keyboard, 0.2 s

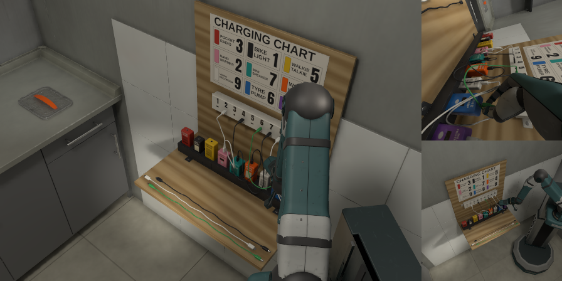R 228 1000 933, 47 80 39, -48 -13 86, 0, tips 14 36 124, 16 55 125, 7 45 63. Base. Camera 1989, 0 67 74, 100 0 0

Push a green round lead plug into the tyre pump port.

> a1 f1 index 1 0 0
